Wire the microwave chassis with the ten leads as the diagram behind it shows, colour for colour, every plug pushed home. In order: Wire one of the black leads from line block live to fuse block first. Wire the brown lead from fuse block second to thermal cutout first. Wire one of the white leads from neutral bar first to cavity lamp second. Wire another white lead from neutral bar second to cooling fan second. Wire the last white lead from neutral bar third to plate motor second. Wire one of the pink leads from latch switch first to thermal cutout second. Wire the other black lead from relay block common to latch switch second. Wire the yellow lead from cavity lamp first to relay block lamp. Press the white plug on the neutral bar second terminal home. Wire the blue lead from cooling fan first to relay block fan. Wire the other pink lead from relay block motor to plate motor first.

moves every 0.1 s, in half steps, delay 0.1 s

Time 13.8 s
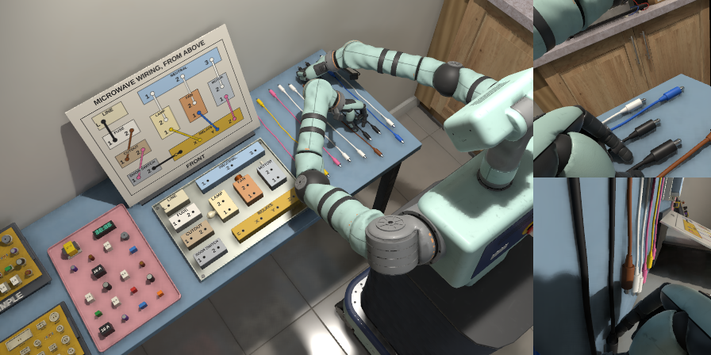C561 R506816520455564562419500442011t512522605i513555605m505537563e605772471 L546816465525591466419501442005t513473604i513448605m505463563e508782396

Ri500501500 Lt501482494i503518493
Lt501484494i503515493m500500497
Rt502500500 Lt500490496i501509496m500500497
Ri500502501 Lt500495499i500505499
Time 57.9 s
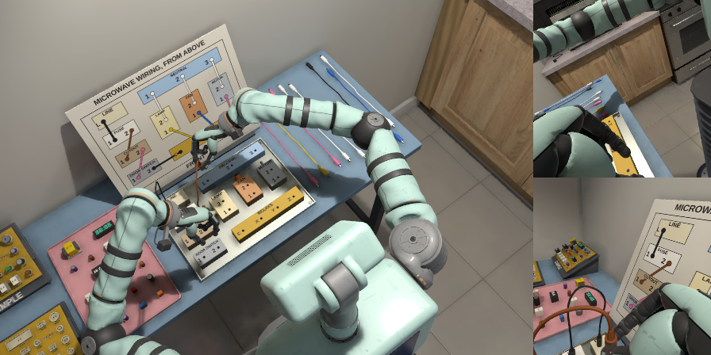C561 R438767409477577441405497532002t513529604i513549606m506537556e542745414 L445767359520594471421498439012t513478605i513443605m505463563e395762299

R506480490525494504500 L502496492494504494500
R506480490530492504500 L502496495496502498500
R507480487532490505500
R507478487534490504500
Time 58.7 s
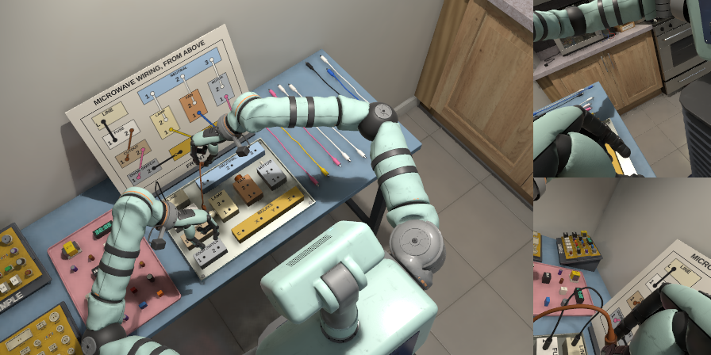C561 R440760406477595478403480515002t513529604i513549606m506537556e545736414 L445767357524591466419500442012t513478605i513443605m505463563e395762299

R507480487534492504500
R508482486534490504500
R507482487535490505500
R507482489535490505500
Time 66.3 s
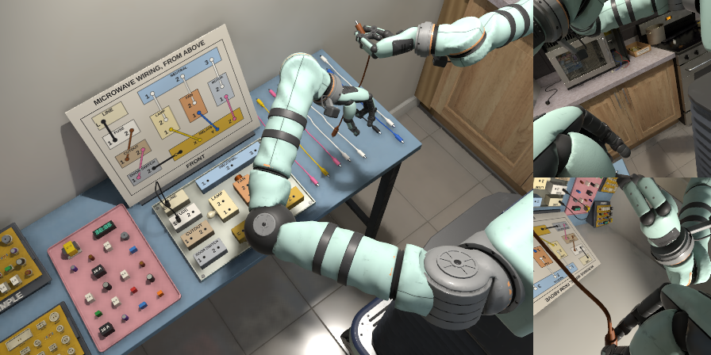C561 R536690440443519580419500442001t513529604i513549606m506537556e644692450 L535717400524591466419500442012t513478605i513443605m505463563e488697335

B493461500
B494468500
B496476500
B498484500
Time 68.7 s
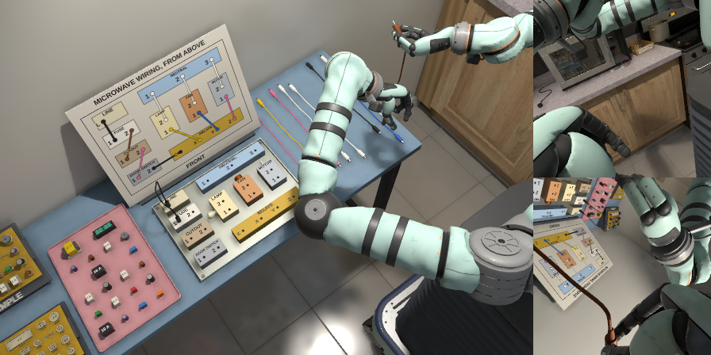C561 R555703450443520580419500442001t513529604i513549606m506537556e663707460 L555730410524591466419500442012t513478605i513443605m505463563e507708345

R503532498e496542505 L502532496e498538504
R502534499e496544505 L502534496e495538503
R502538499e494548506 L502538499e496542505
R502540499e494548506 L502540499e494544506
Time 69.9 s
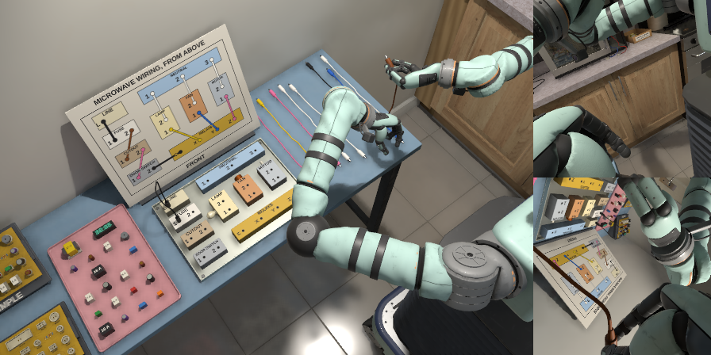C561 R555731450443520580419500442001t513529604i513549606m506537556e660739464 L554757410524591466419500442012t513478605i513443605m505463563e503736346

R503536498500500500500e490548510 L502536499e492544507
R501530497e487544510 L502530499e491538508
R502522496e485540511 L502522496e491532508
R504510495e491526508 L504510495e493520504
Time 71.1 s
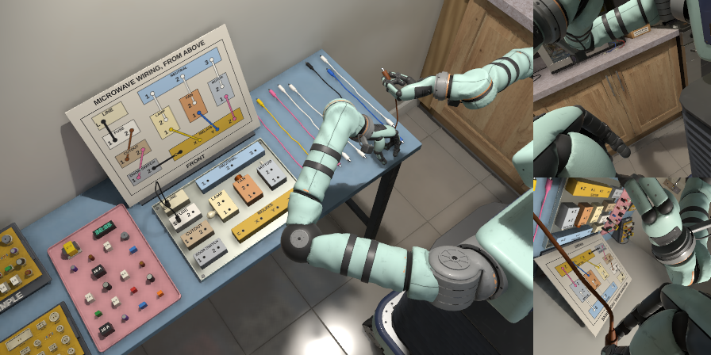C561 R554741451443520580419500442001t513529604i513549606m506537556e656752467 L555767410524591466419500442012t513478605i513443605m505463563e500747347

R467518535496500498500t501510497i502490497m500500498
R468516537493500495500t501511496i502488495
R469516538489500493500t502512496i503486495m500501498
R471516537484500488500t502514495i502485494
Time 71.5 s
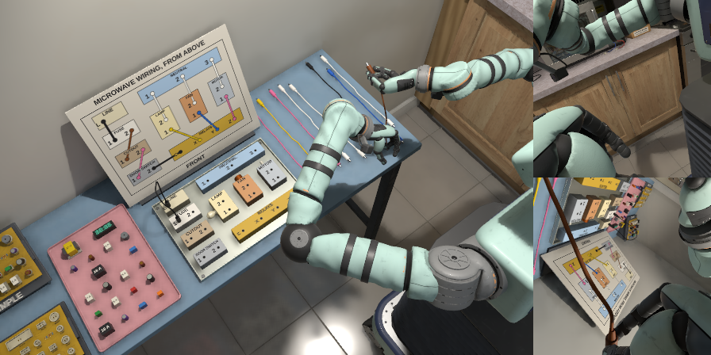C561 R546746459444524579419501442001t512530604i513549606m506537554e653753466 L555767410524591466419500442012t513478605i513443605m505463563e500747347

R472514536478500485500t502516494i502484494
R472514536475500484500
R473514538474500483500
R474514540476500482500
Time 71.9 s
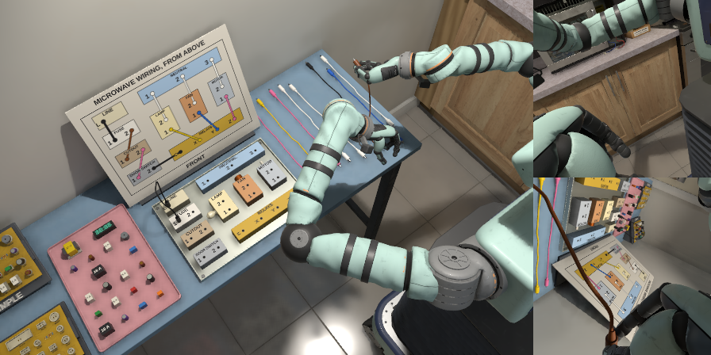C561 R539750468447541574419500442001t512530604i513548606m506538553e649748466 L555768410524591466419500442012t513478605i513443605m505463563e500747347

R473512541478500485500
R472514539482500489500
R473514541488500491500
R473516541492500493500
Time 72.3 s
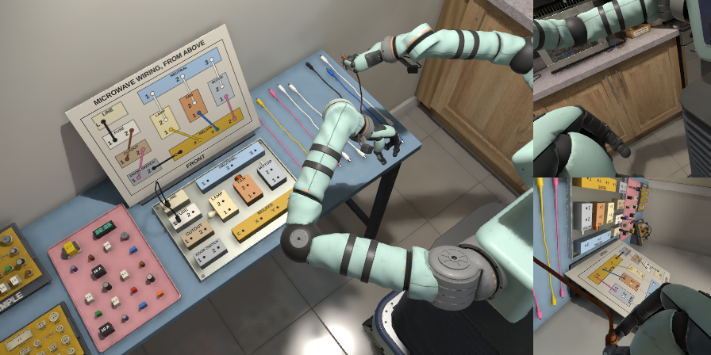C561 R533754477453559566419500442001t511530604i513549606m506538553e642743464 L555768410524591466419500442012t513478605i513443605m505463563e500747347

R473516541494500497500
R473518541
R473518538
R485510522t504515495
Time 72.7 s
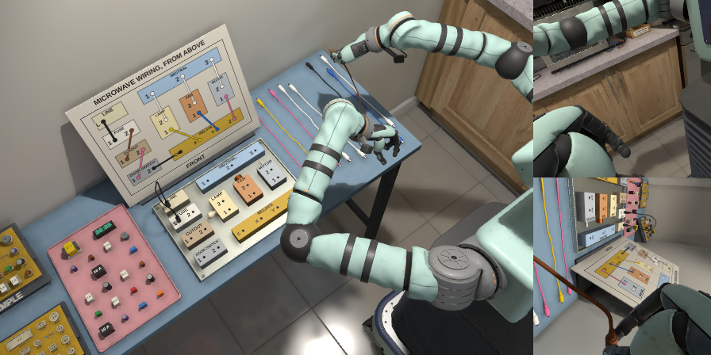C561 R526759487455565562419499442001t511530604i513549606m506538553e633744460 L555768410524591466419500442012t513478605i513443605m505463563e500747347

R498502505
Rt503513496i502487495
Rt502508497i502491497
Rt501507498i501493498
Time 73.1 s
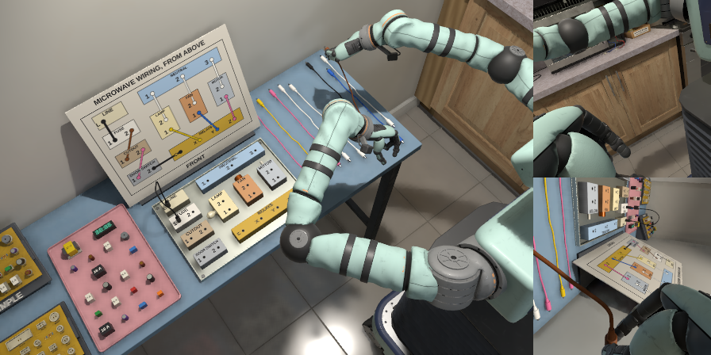C561 R523761490455564562419500442001t513530604i513549606m506538553e630744458 L555768409524591466419500442012t513478605i513443605m505463563e500748347

hold
R503498498
R504498500m500499501
hold
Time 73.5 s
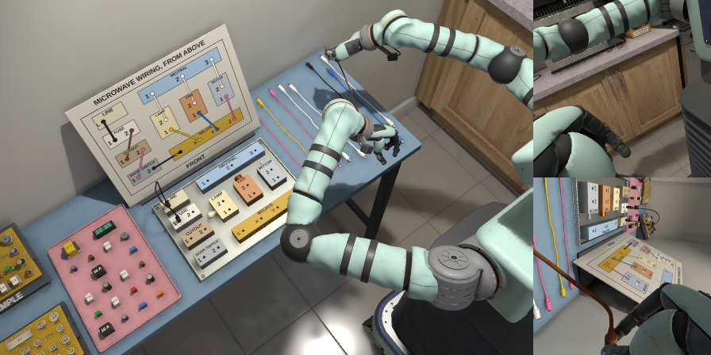C561 R524761490455564562419500442002t513530604i513549606m506538553e630745458 L555768410524591466419500442012t513478605i513443605m505463563e500748347

hold
hold
R505496497
R507496496 B501500500
R509496495 B503501500
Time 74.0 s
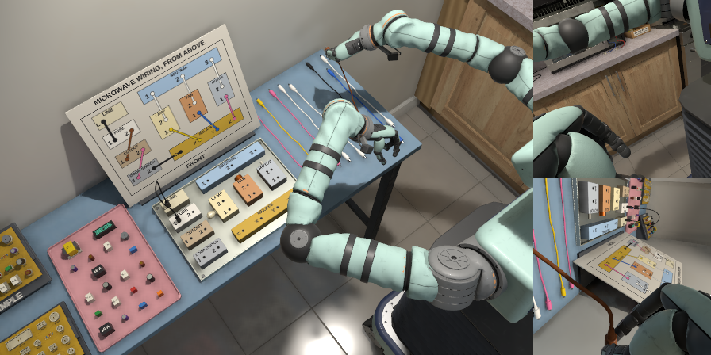C561 R524761491455564562419500442001t513530604i513549606m506537554e631745459 L555768409524591466419500442012t513478605i513443605m505463563e500748347

R510498494 B504502500
R512500493 B505502500
R515498489 B507503500
R516496488 B509503500
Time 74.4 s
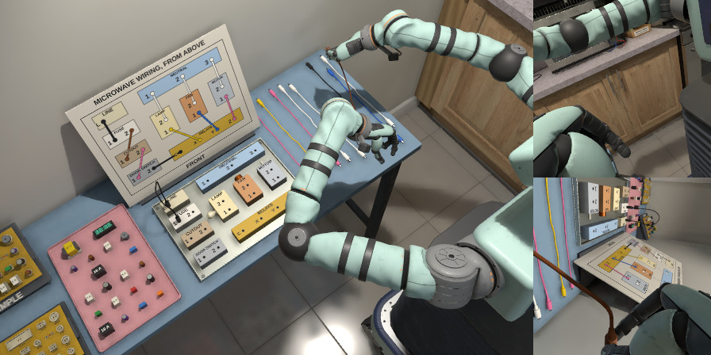C561 R524761490455564563419500442001t513530604i513549606m506537554e631745461 L553768411524591466419500442012t513478605i513443605m505463563e498748348

R519496489 B509503501
R521498488 B510504501
R524498486 B511505500
R525498483499500498500 B512505500
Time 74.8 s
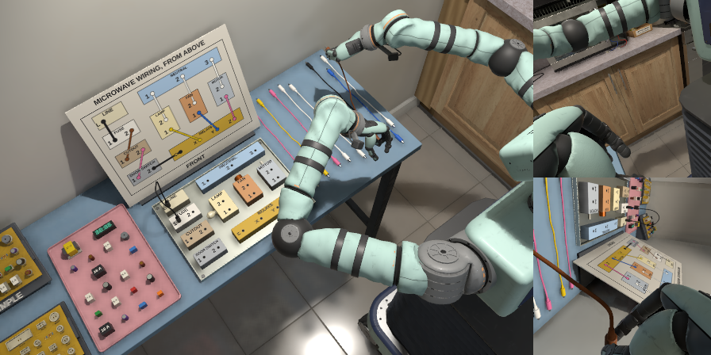C561 R524761490455564563419500442001t513530604i513549606m506537554e632745465 L550768413525591466419500442012t513478605i513443605m505463563e495748350

R525498483 B513505500
R525496483t500509497i502490496 B514505501
R528498484t500507498i501492497m500501499 B514506501
R530498483 B515506500
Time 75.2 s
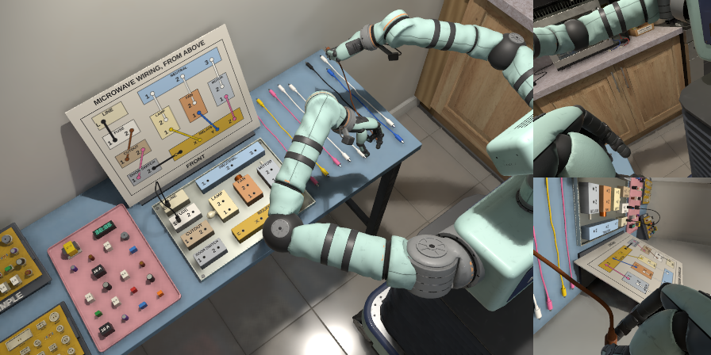C561 R524761490455564562419500442001t513530604i513549606m506537554e632746471 L544768416525591466419500442012t513478605i513443605m505463563e490748354

R529496479500500500500t500508497i501492497 B515506500
R529496482t501510497i502490497 B515506501
R529498482t501511496i502489496 B515506501
R529498482t501513496i502487496 B515505500
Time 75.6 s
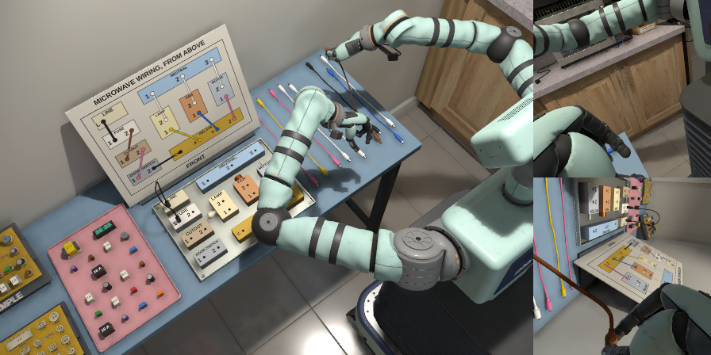C561 R524761490455564563419500442001t512530604i513549606m506538553e633746477 L538768420525591466419500442012t513478605i513443605m505463563e483748357

R530496483t501511496i501488496 B515505500
R530496483t501509497i501490497 B515506501
R528498484t501511497i502488496 B514506501
R525498483t501507498i501492497 B513505500
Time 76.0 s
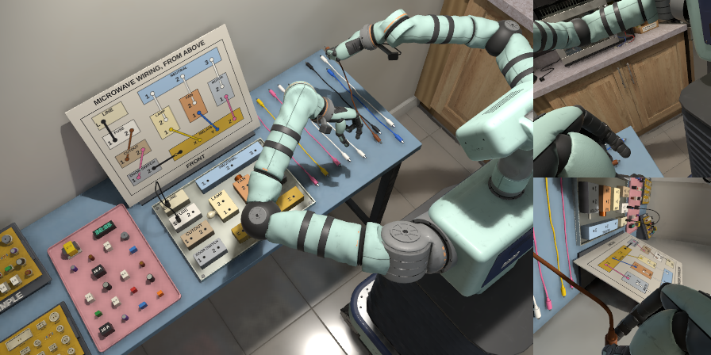C561 R524761491455564562419500442001t512530604i513549606m506538553e632746482 L532768424525591466419500441012t513478605i513443605m505463563e477748361

R524496482 B512505500
R523496484 B512505500
R523496487m500500501 B511504500
R519498489 B510504501
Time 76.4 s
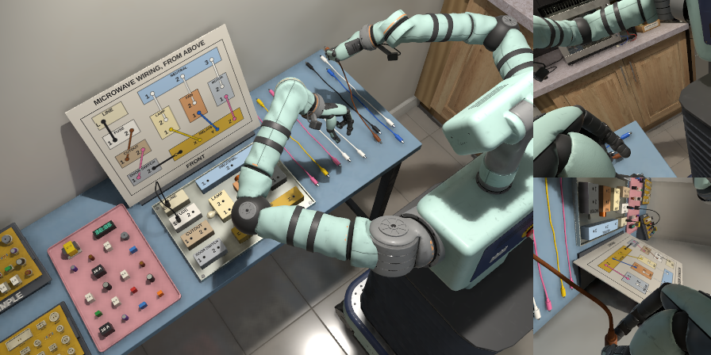C561 R524761490455564562419500442001t513529604i513549606m506538553e632746486 L527768427525591466419500441012t513478605i513443605m505463563e472748364

R517498490 B509504501
R515496489 B508503500
R513496490 B506502500
R512496493 B505502500
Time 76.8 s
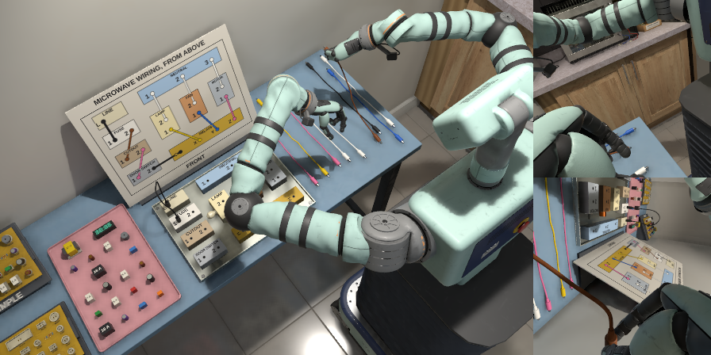C561 R523761491455564562419500442001t513529604i513549606m506538554e631746489 L523768429525591466419500441012t513478605i513443605m505463563e469748366

R510496494 B504501500
R506498494
hold
R503496498
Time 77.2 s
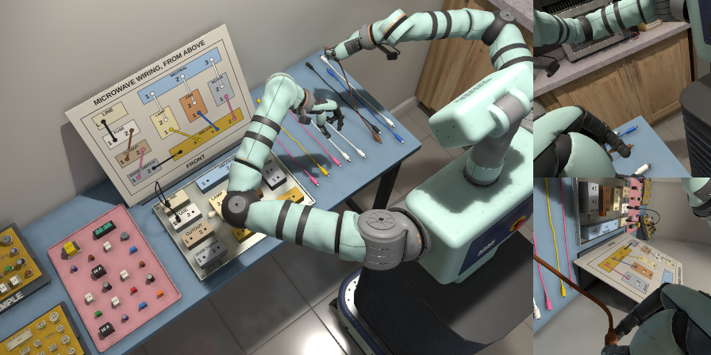C561 R523761491455564562419500442001t513529604i513549606m506538554e631746490 L522768430525591466419500441012t513478605i513443605m505463563e467748367

hold
hold
hold
L533496522
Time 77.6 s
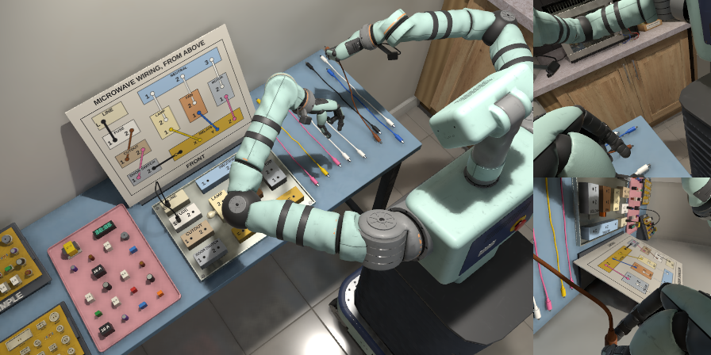C561 R524761491455564562419500442001t513529604i513549606m506538554e631746490 L522768430525591466419500441012t513478605i513443605m505463563e467748367

L568496547
L577496555
L579496554
L579496554
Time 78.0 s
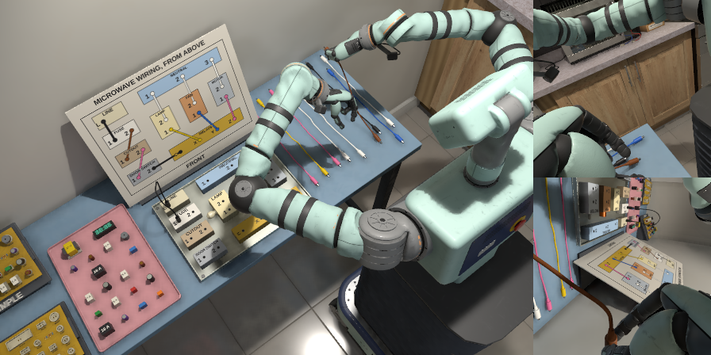C561 R523761491455564562419500442001t513529604i513549606m506538554e631746490 L533767438525590465419500442012t513478605i513443605m505463563e472748379

L571496549
L544496528
L514496508
L502498499
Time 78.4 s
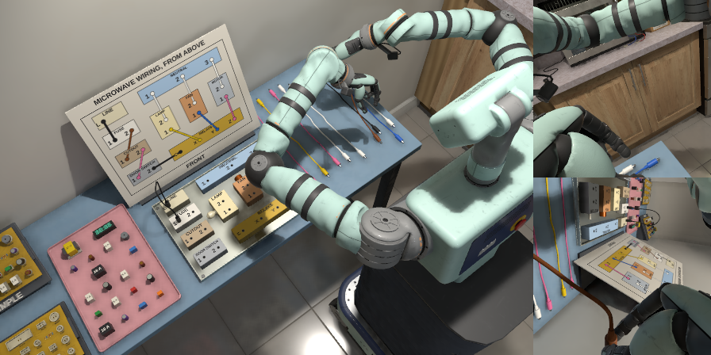C561 R524761491455564562419500442001t513529604i513549606m506538554e631746490 L547767449524590465419499442012t513478605i513443605m505463563e480747392

hold
hold
hold
L521538493
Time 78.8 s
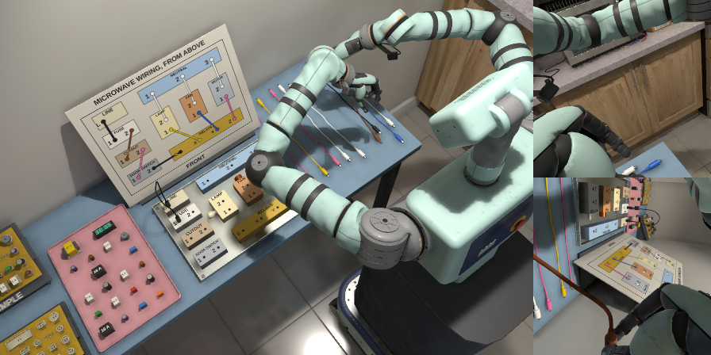C561 R524761491455564562419500442001t513529604i513549606m506538554e631746490 L547767449525591466419500441012t513478605i513443605m505463563e480747392

L543578487
L550590488
L545588491
L536582498
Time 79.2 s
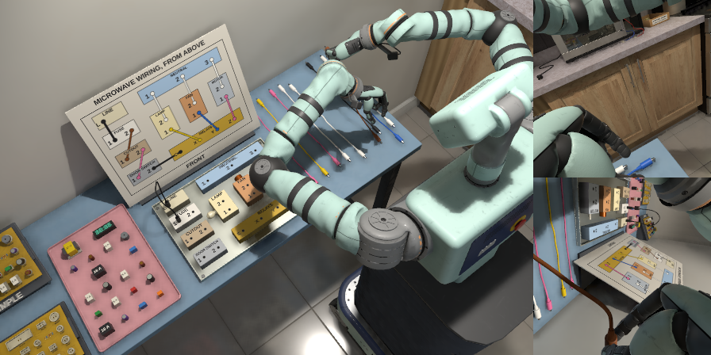C561 R524761491455564562419500442001t513529604i513549606m506538554e631746490 L555781447525591465419500441012t513478605i513443605m505463563e482757393

L523574508502496499500
L508564518502492499500
L498556524501492502500
L488548527501492502500
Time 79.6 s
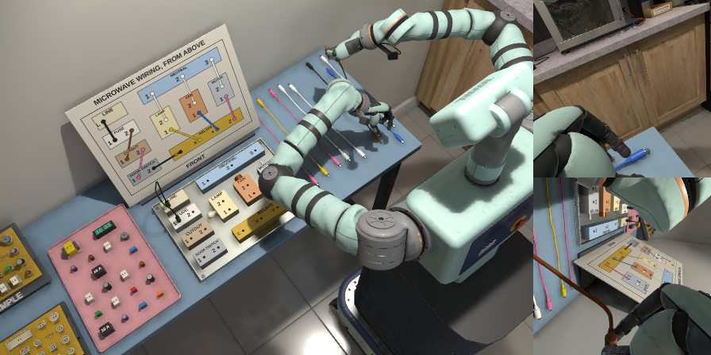C561 R524761491455564562419500442001t513529604i513549606m506538554e631746490 L560799449526590466421500439012t513478605i513443605m505463563e486768393

L484540528500492500500
L485532522502494499500
L489528513503496501500
L497528502
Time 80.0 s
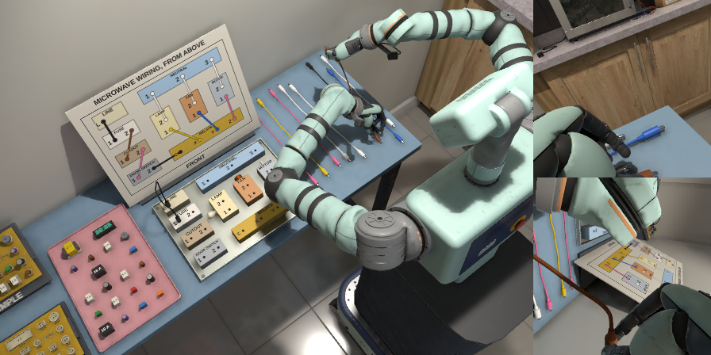C561 R524761491455564562419500442001t513529604i513549606m506538554e631746490 L557809456528590467424500435012t513478605i513443605m505463563e489773393

L504526495
L503514494
L502502495
L501498497
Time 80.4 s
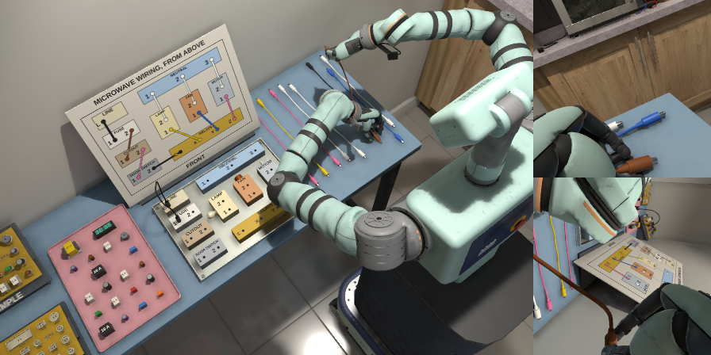C561 R524761491455564562419500442001t513529604i513549606m506538554e631746490 L557814456528591468424500435012t513478605i513443605m505463563e490776393

hold
hold
L502496496
Lt500497500i500502500
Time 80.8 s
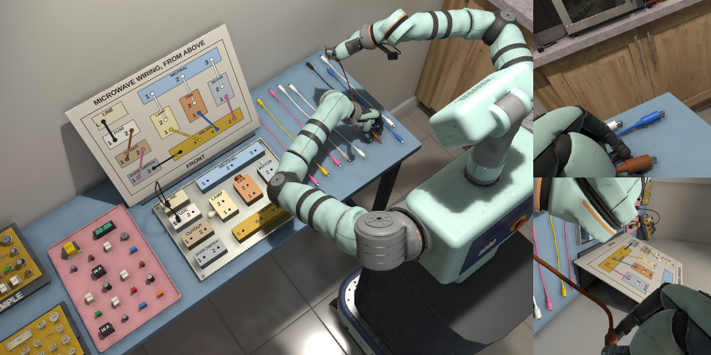C561 R524761491455564562419500442001t513529604i513549606m506538554e631746490 L557814456528591468424500435012t513478605i513443605m505463563e490776392

Lt500494500i500504500
hold
Lt500494500i500504500
Lt500495500i500504500
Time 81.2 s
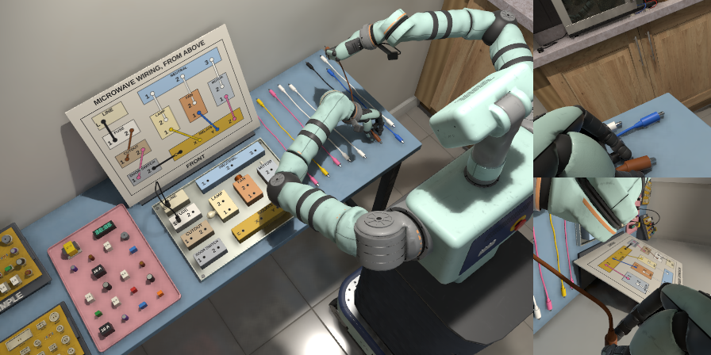C561 R524761491455564562419500442001t513529604i513549606m506538554e631746490 L557814456528591468424500435006t513473605i513446605m505463563e490776392

Lt500495500i500504500
Lt499498500
Lt500496498i501504498m500500499
Lt501492497i502508497m500500497
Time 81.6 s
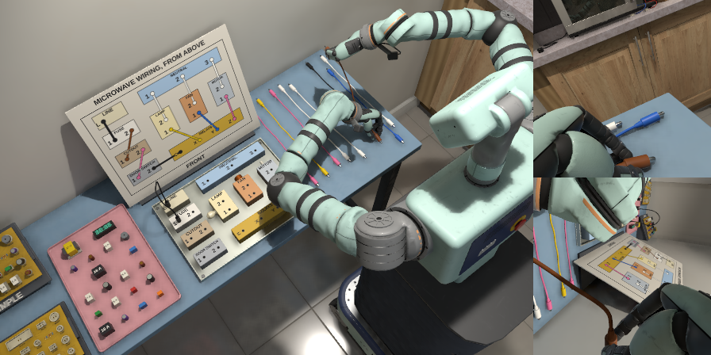C561 R524761491455564562419500442001t513529604i513549606m506538554e631746490 L557814456528591468424500435002t513470605i513448606m505463563e490776392

Lt501488495i502511496
Lt501489496m500500497
Lm500500497
hold
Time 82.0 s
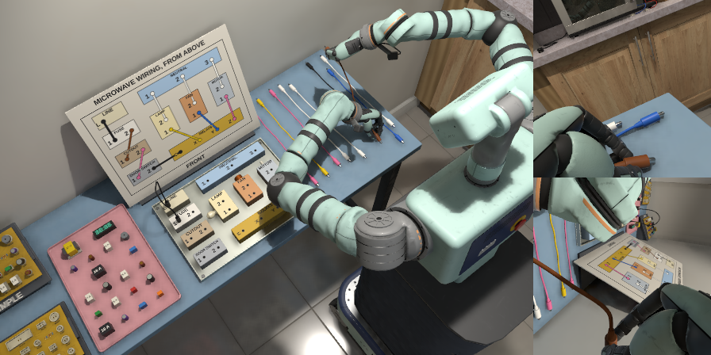C561 R524761491455564562419500442001t513529604i513549606m506538554e631746490 L557814456528591468424500435000t513469604i514449605m505463560e490776392

Lm500500497
hold
L501494497
R504498491497502499500 L496480500501498502500m500500498
R506500485493504499500 L489466504503496505500
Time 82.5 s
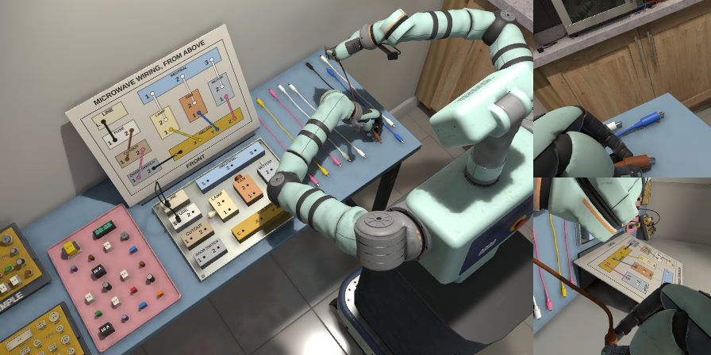C561 R524761491455564562419500442001t513529604i513549606m506538554e631746490 L557814456528591468424500435000t513469604i513449605m505463556e490776392

R504502486485506497500 L483464503508494509500
R500504491477510497500 L480468502510494513500m500500498
R494508494473512497500 L476472502511492515500
R493510495470512496500 L475476500512490516500
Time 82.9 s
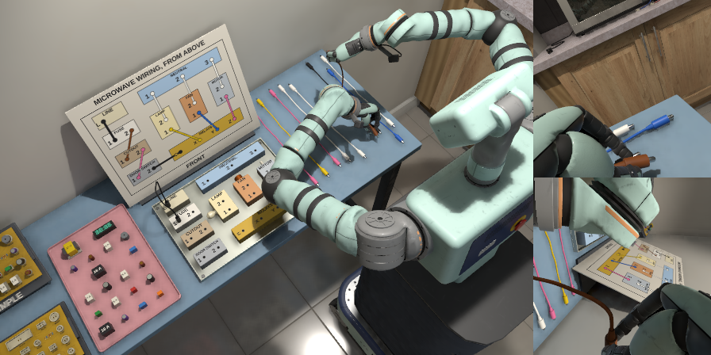C561 R524762489459572557416495446001t513529604i513549606m506538554e631745490 L554808457522594474427498432000t513469604i513449605m506463554e487771392

R493508495470514496500 L475476500513490518500
R493508495469514494500 L475478500514492517500
R493510495468514495500 L475478500514490517500
R493510495468516495500 L474478499513490518500
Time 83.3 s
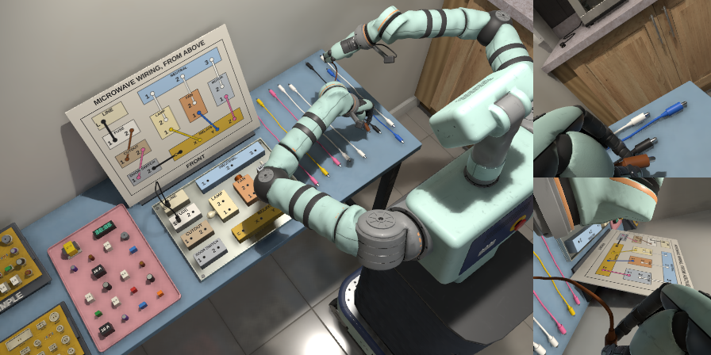C561 R523765488467585542411486457001t513529604i513549606m506538554e628746490 L548803458512598485433496426000t513469604i513449605m506463553e483765390

R494510497469516497500 L474480499513490518500
R494510497470514496500 L475478500513490518500
R494512497469514494500 L475478500514490520500
R494512497468514495500 L475480500514490520500
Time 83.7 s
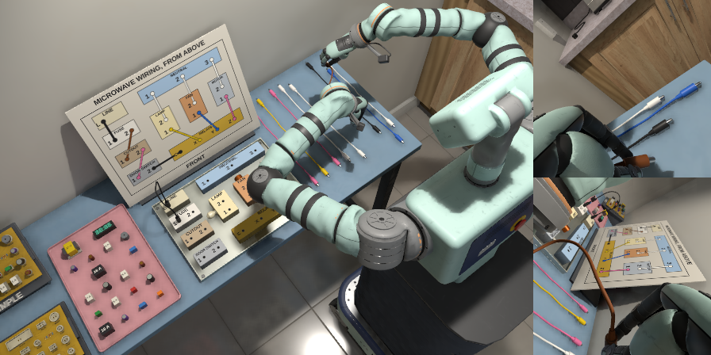C561 R521769487474594523406480472001t513529604i513549606m506538554e625747489 L541799459499600495440495420000t513469604i513449605m506463553e479760388

R495512498469514497500 L475480500513490518500
R493512499469514497500 L475480500513490518500
R494512497468514495500 L475480500514490517500t502490497
R494512497469514494500 L475478500515490519500
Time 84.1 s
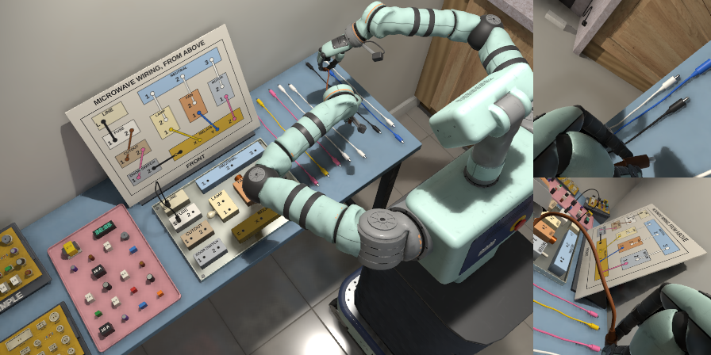C561 R520772486478598501403478488001t513529604i513549606m506538554e623748489 L535795460484599505447496415000t513469604i513449605m506463553e477756386

R494512497470516496500 L476478502514490520500
R494512497469516497500 L476480502513490518500
R495512498469514497500 L477482499513490518500
R495512498468514495500 L475480500514490520500
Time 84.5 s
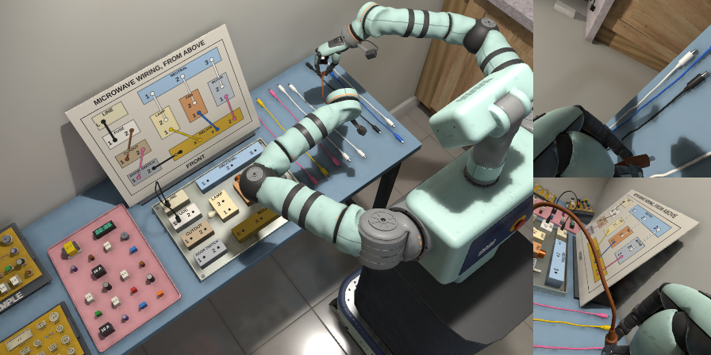C561 R518776485481596479402481505001t513529604i513549606m506538554e621751488 L528791461470594514454498411000t514469604i513449605m506463553e476753385

R494514497468514495500 L475480500514490520500
R495514496470514496500 L475480500513490518500
R496514498470516496500 L475480500514490517500
R494514497468516495500 L476482502514488517500
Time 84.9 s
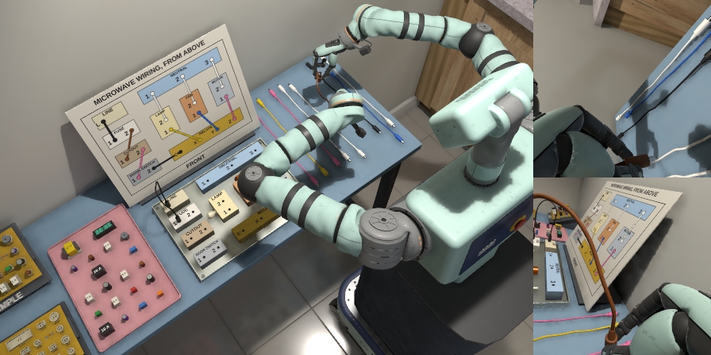C561 R516779484480589458403487519001t513529604i513549606m506538554e620754488 L522787462456587520461501408000t514469604i513449605m506463553e475750385

R494514497468514495500 L476482502513488518500
R496512498470512496500 L478482501513490518500
R498506497483508498500 L488488500507494512500
L497494499
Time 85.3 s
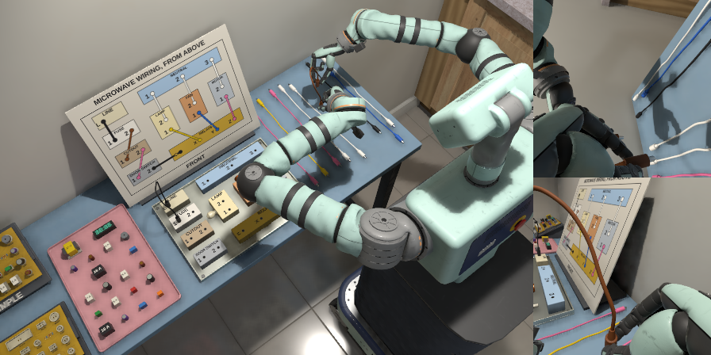C561 R515782484478577440405497532001t513529604i513549606m506538554e618758487 L516783463443578525468507405000t514469604i513449605m506463553e475750384

L501496497501500502500
hold
R502498499500500500500
R502498499
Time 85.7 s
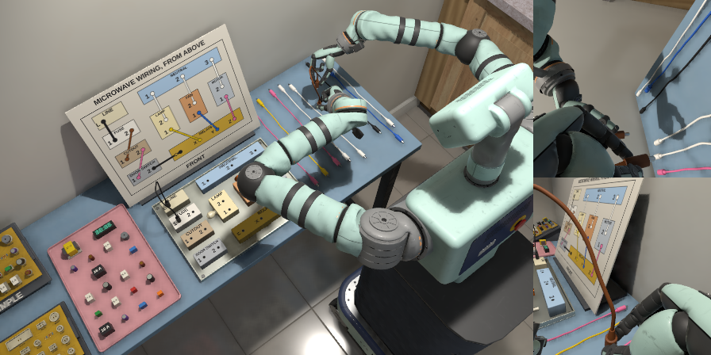C561 R515783483477575439406498533001t513529604i513549606m506538554e618758487 L515783463441577525469507405000t514469604i513449605m506463553e475750385

hold
hold
R501496497
R500496496
hold
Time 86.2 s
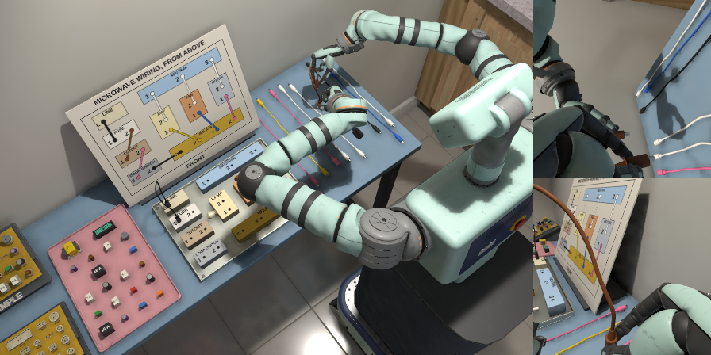C561 R515783484477575438406498533001t513529604i513549606m506538554e618758486 L515783463441577525469507405000t514469604i513449605m506463553e475750385

hold
hold
B500502500
B499508500
B498516500
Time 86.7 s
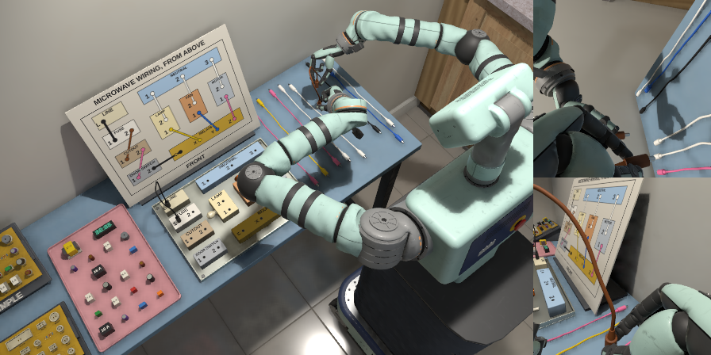C561 R514783483477575438406498533001t513529604i513549606m506538554e618758486 L515783463441577525469507405000t514469604i513449605m506463553e475750384

B497524500
B496532499
B495539499
B495546500
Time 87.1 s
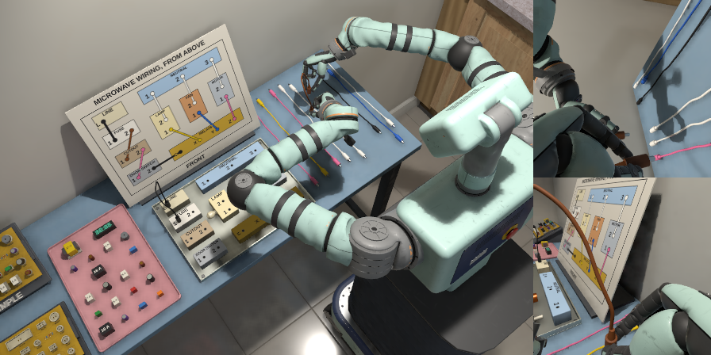C561 R507783477477575438406498533001t513529604i513549606m506538554e610758479 L508783456441577525469507405000t514469604i513449605m506463553e467750377

R501496497 B494552500
B493557499
B492561499
B492564499
